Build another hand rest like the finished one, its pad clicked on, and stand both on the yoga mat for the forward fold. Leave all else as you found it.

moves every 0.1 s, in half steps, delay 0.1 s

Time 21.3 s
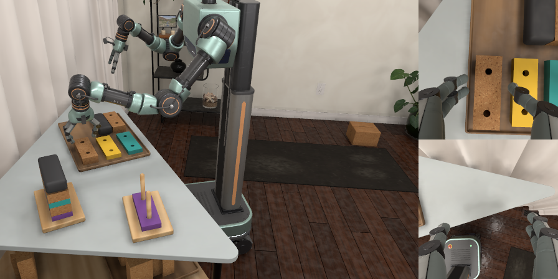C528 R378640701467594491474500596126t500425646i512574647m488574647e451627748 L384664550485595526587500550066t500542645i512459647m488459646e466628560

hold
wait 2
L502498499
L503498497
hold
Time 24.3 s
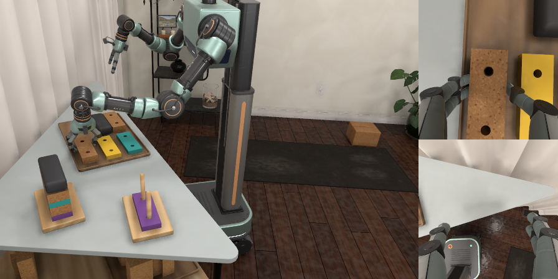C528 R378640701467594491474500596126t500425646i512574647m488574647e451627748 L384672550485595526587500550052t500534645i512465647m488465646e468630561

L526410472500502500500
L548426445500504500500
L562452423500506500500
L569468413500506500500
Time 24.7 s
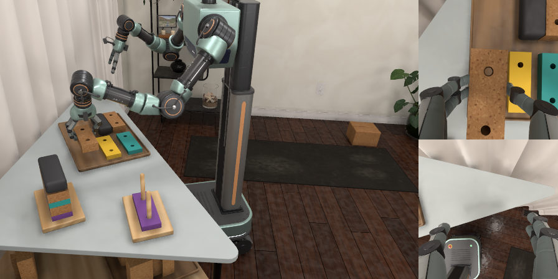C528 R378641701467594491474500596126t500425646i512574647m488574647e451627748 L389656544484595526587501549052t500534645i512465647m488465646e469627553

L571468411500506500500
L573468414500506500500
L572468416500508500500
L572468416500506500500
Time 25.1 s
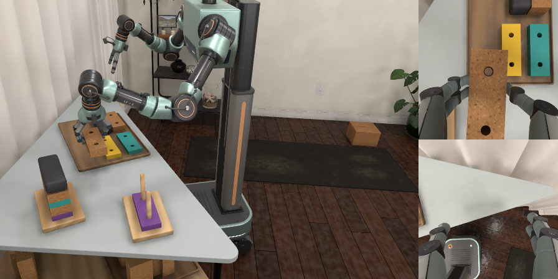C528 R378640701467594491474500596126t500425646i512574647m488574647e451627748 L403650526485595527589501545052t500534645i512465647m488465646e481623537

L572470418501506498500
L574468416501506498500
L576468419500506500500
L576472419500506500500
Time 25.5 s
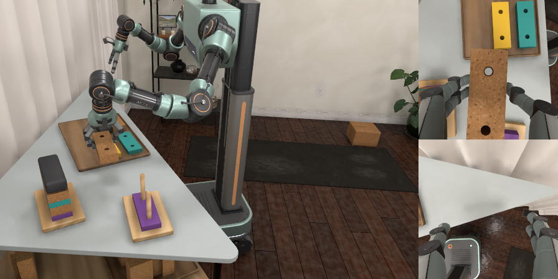C528 R378640701467594491474500596126t500425646i512574647m488574647e451627748 L418644508487595528591501541052t500534645i512465647m488465646e494614524

L578474417500506500500
L578480417500506500500
L578486417
L580494418498504499500
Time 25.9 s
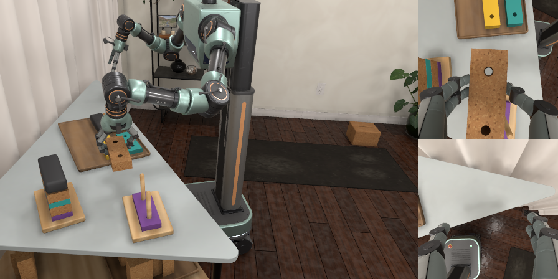C528 R378640701467594491474500596126t500425646i512574647m488574647e451627748 L434639491488595528593501537052t500534645i512465647m488465646e507602515

L579500422
L575506423
L567510429500502500500
L549514447
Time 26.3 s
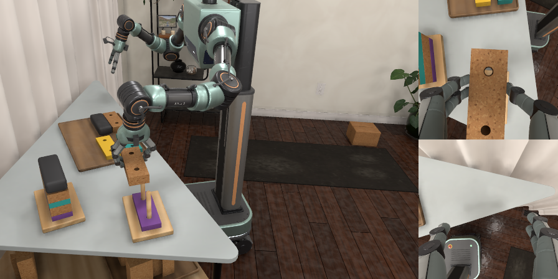C528 R378640701467594491474500596126t500425646i512574647m488574647e451627748 L450639473489595528594501535052t500534645i512465647m488465646e514593511

L531514469
L516508486
hold
hold
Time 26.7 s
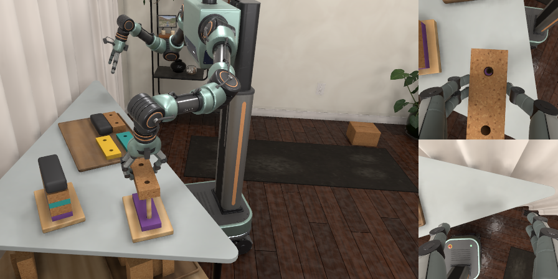C528 R378640700467594491474500596126t500425646i512574647m488574647e451627748 L457642465489595529594501534052t500534645i512465647m488465646e512593511

hold
hold
hold
L501496504
hold
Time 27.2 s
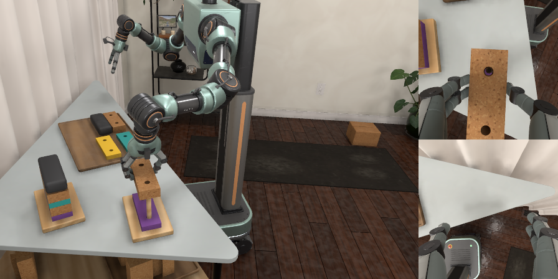C528 R378640700467594491474500596126t500425646i512574647m488574647e451627748 L457642465489595529594501534052t500534645i512465647m488465646e512593511

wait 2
L501498504
L502502507
L502506507
L503508503
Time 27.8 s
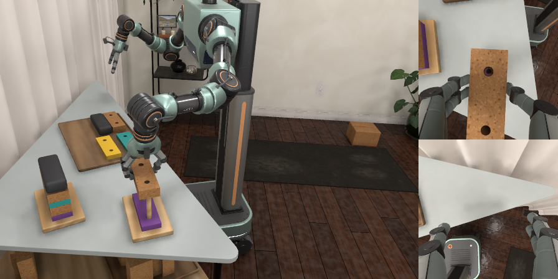C528 R378640700467594491474500596126t500425646i512574647m488574647e451627748 L457642466489595528594501534052t500534645i512465647m488465646e513593511

L501508502
L501508502
L501506502
hold
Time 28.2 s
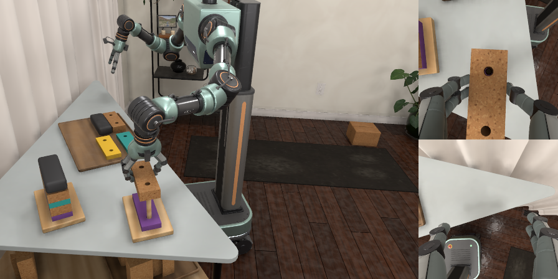C528 R378640701467594491474500596126t500425646i512574647m488574647e451627748 L457645466489595528594501534052t500534645i512465647m488465646e513593511

L501500502499500502500
hold
hold
L502498501500500500500
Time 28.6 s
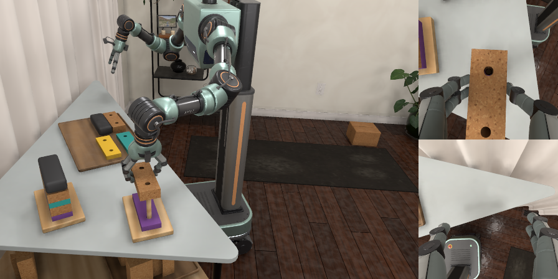C528 R378640701467594491474500596126t500425646i512574647m488574647e451627748 L457645466488595528594501535052t500534645i512465647m488465646e514593511

hold
hold
L501520502
L501542502
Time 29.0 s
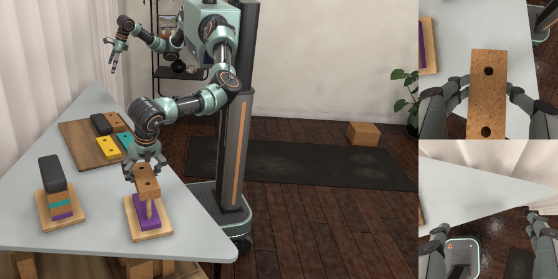C528 R378640701467594491474500596126t500425646i512574647m488574647e451627748 L457645466489595528594501535052t500534645i512465647m488465646e514593511

L501564502
L501572502
L501566502
L501556502
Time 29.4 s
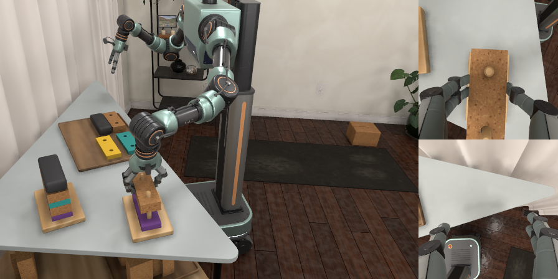C528 R378640700467594491474500596126t500425646i512574647m488574647e451627748 L457657466488595528594501535052t500534645i512465647m488465646e512599513

L501538502
L501528502
L501512502
hold
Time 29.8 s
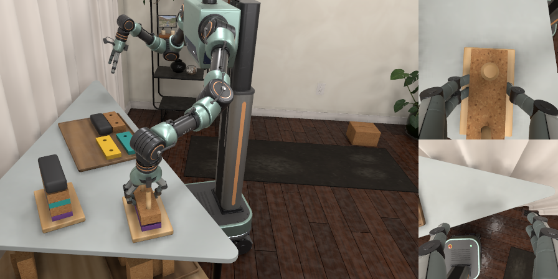C528 R378640700467594491474500596126t500425646i512574647m488574647e451627748 L457667466488595528594501535052t500534645i512465647m488465646e508602515

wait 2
L501500502t500483496i500514497m500514497
Lt500499500i500501500m500501500
Lt500501500i500499500m500499500
L501496502t500502500i500497500m500498500
L501476502t500503500i500497500m500497500
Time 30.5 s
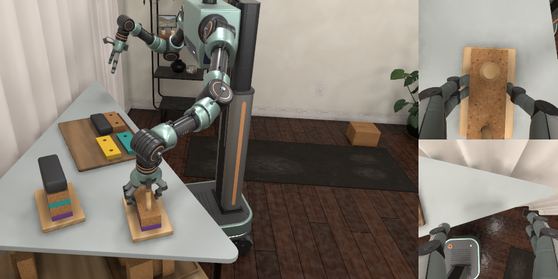C528 R378640701467594491474500596126t500425646i512574647m488574647e451627748 L457667466488595528594501535056t500536645i512464647m488464646e508603515

L501450502t500505500i500495500m500495500
L503420503t500506500i500497500
L500402506t500504500i500498500m500498500
L485406525500496500500
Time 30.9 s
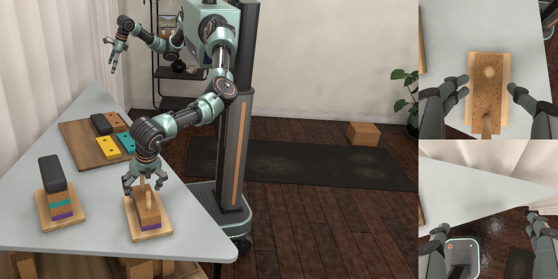C528 R378640700467594491474500596126t500425646i512574647m488574647e451627748 L457656466489595528594501535065t500542645i512460647m488459646e511599514

L470430550502492501500
L454466572502490501500
L444496584502488501500
L441512590501488502500
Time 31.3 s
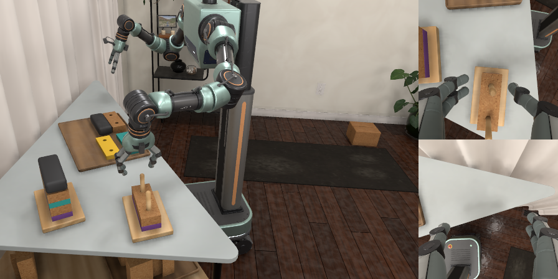C528 R378640701467594491474500596126t500425646i512574647m488574647e451627748 L450644477487595527592501540066t500542645i512459647m488459646e518593511

L440516592501488502500
L441516590502488501500
L441516590504488501500
L440514592501488502500
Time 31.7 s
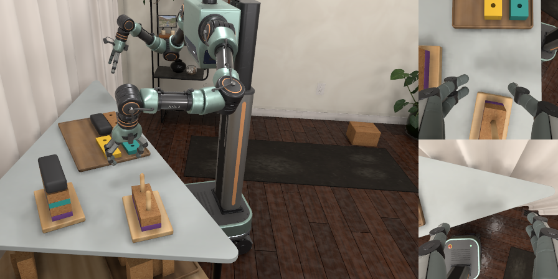C528 R378640701467594491474500596126t500425646i512574647m488574647e451628748 L437648495485595527588501548066t500542645i512459647m488459646e518599514

L440516592501486502500
L441516590502486501500
L441516590502488501500
L438514591502488501500
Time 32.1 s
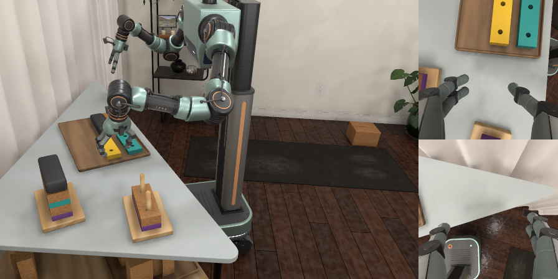C528 R378640701467594491474500596126t500425646i512574647m488574647e451627748 L424652514481595526583501556066t500542645i512459647m488459646e510612521

L438516591501488502500
L441516590501488502500
L441516590500488500500
L441516590500488500500
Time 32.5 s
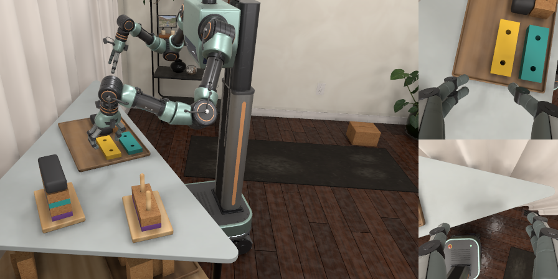C528 R378640701467594491474500596126t500425646i512574647m488574647e451627748 L411656533478594526578501563066t500542645i512459647m488459646e498626534

L441516590502488501500
L447524581502488501500
L455530567500490500500
L474536543499494502500
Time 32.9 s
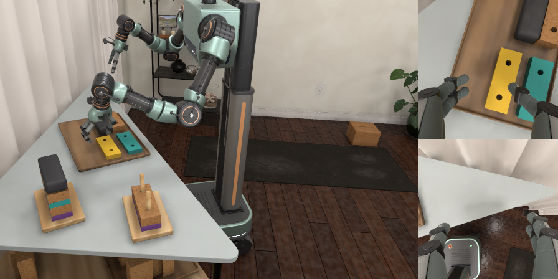C528 R378640701467594491474500596126t500425646i512574647m488574647e451627748 L398660550477594524572500569066t500542645i512459647m488459646e484635552

L489534520
L501522504
L502508499
L502500499500500500500
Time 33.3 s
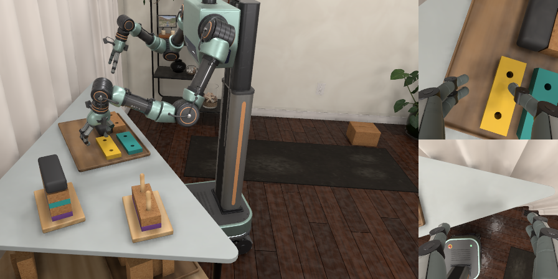C528 R378640701467594491474500596126t500425646i512574647m488574647e451627748 L396666554476594524571501571066t500542645i512459647m488459646e482638560

hold
B499500499
B493503494
B482510484
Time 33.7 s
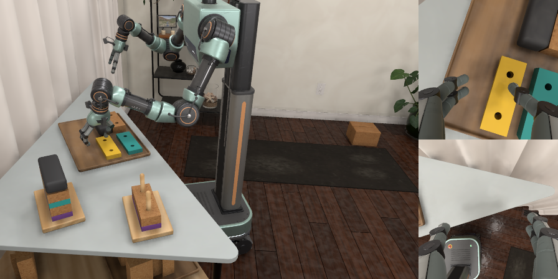C528 R378641701467594491474500597126t500425646i512574647m488574647e451627748 L396666554476594524571500571066t500542645i512459647m488459646e482638560

B468518472
B457524463
B448528456
B445530453
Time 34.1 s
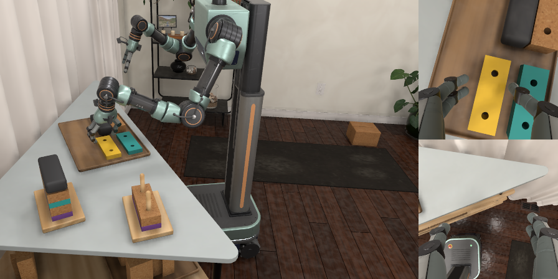C528 R398641708466594494482500598126t500425646i512574647m488574647e471627750 L403666561478594526577500564066t500542645i512459647m488459646e489638559

B445530453
B452527458
B460523464
B470517472
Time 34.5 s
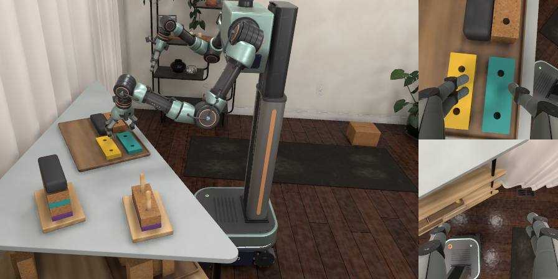C528 R432640716465594498495500600126t500425646i512574647m488574647e509627747 L417666569481594528584501554066t500542645i512459647m488459646e502638557

L498500499 B483509484
hold
hold
hold
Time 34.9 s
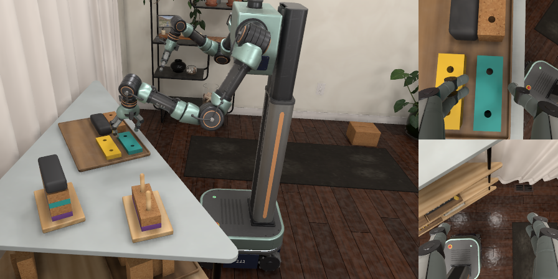C528 R442640717465594500499500600126t500425646i512574647m488574647e523628744 L421666571482594529586501550066t500542645i512459647m488459646e506638555

hold
hold
hold
hold
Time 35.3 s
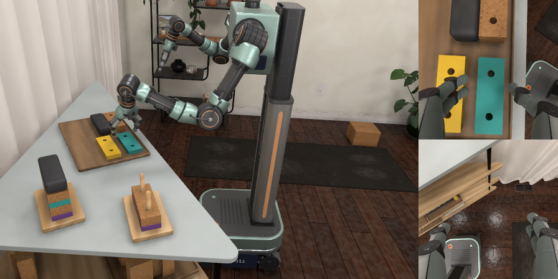C528 R441640718465594500499500600126t500425646i512574647m488574647e523627745 L421666572483594529586500550066t500542645i512459647m488459646e506638555

hold
hold
hold
L508518502
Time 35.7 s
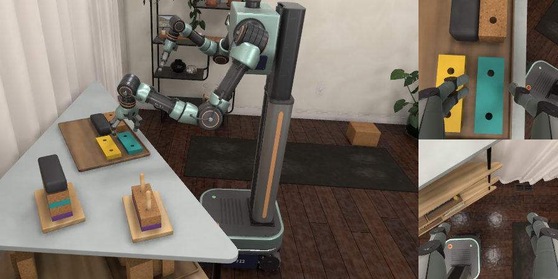C528 R441641718466594500499500600126t500425646i512574647m488574647e523627745 L420666572483594529586500550066t500542645i512459647m488459646e506638555

L511538505
L509546505
L504540501
L502522501
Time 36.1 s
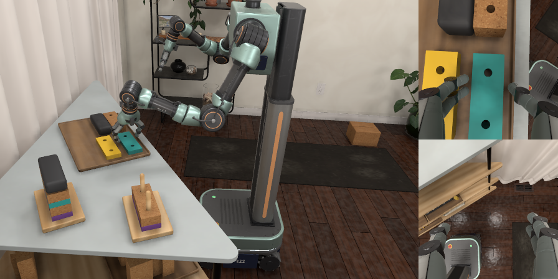C528 R441640718465594500499500600126t500425646i512574647m488574647e523627745 L422674572483594529586500550066t500542645i512459647m488459646e508639556

hold
Lt500500501
L502504499500500500500t500500501
hold
Lt500496501i500504500m500504501
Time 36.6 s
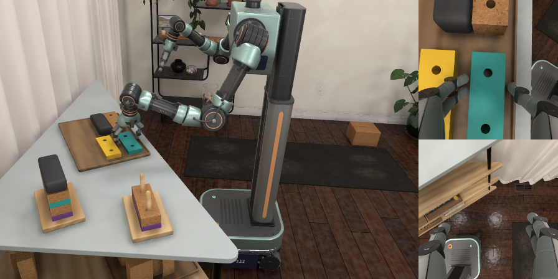C528 R441640718465594500499500600126t500425646i512574647m488574647e523627745 L422675572483594530587500550066t500542645i512459647m488459646e509639557

Lt500495500i500505500m500505500
Lt500495500i500505500m500505500
Lt500495500i500505500m500505500
Lt500495500i500505500m500505500
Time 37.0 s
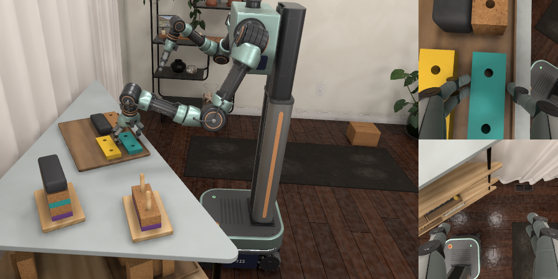C528 R441640718465594500499500600126t500425646i512574647m488574647e523627745 L422675572483594530587499550061t500541645i512463647m488463646e509639557

Li500505500m500505500
Lt500499500i500505500m500505500
Li500505500m500500501
Lt500487498i500508498m500508498
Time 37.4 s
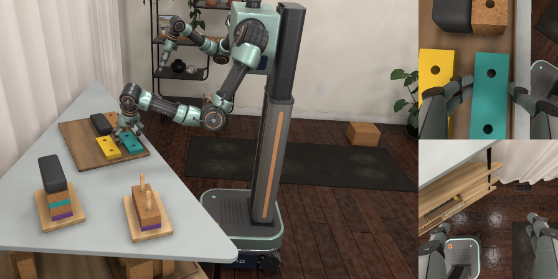C528 R441640718465594500499500600126t500425646i512574647m488574647e523628745 L422675572484594530587499550056t500541645i512469647m488468647e509639557

Lt500474495i500516496m500517496
L500500500t500464489i500523492m500524492
L500480500i500523493m500523493
L501454496t500465489i500525492m500525492
L506426485
